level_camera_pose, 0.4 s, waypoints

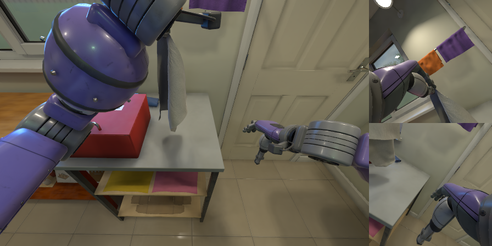R 229 371 304, -11 98 17, -2 -17 98, 96, tips 15 -12 123, 22 106 124, 4 106 125, -13 107 121. L -48 61 405, -7 70 71, 7 71 -70, 0, tips 14 -43 124, 22 -52 126, 2 -48 125, -13 -47 122. Base. Head 0 42. Camera 1343, 0 67 74, 100 0 0
R557593326489598517498483598096t500500500i500500500m500500500r500500500 L488515351493570571507571430000t500500500i500500500m500500500r500500500 B500500500 E500500

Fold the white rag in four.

R556592326485598516497483599096t500502501i500498501m500498500r500498500 L488515351496571570504571429000t504469484i496521490m503509495
